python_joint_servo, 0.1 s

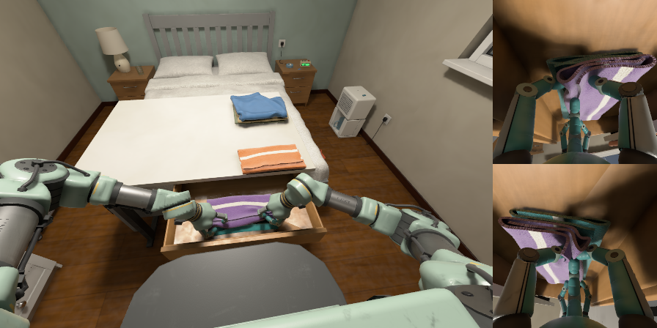R joints 34 43 -61 111 -148 81 62, 417 -134 762, 13 37 -92, -88 47 6, 7, tips 0 -16 142, 8 5 138, -9 4 139. L joints 78 29 -124 110 -143 43 120, 416 57 761, 14 -37 -92, 88 47 -5, 39, tips 0 32 146, 22 -12 145, -21 -12 145. Torso joints 400. Base. Head -8 48. Camera 104 -12 1433, 66 -9 -74, -14 -99 0
right.servo_j([0.595, 0.743, -1.064, 1.941, -2.589, 1.408, 1.087])
right.gripper.move(0.007)
right.move_thumb(0.000, -0.016, 0.142)
right.move_index(0.008, 0.005, 0.138)
right.move_middle(-0.009, 0.004, 0.139)
left.servo_j([1.365, 0.506, -2.170, 1.917, -2.494, 0.753, 2.087])
left.gripper.move(0.039)
left.move_thumb(0.000, 0.032, 0.146)
left.move_index(0.022, -0.012, 0.145)
left.move_middle(-0.021, -0.012, 0.145)
torso.move(0.400)
base.move(0.000, 0.000, 0.000)
head.move(-0.141, 0.836)

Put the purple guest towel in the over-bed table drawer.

right.servo_j([0.594, 0.744, -1.064, 1.943, -2.588, 1.409, 1.088])
right.move_thumb(0.000, -0.015, 0.142)
right.move_index(0.009, 0.006, 0.141)
right.move_middle(-0.010, 0.006, 0.142)
left.servo_j([1.368, 0.505, -2.173, 1.917, -2.478, 0.751, 2.082])
left.gripper.move(0.000)
left.move_thumb(0.000, 0.005, 0.134)
left.move_index(-0.008, 0.005, 0.126)
left.move_middle(0.008, 0.005, 0.126)
head.move(-0.142, 0.836)
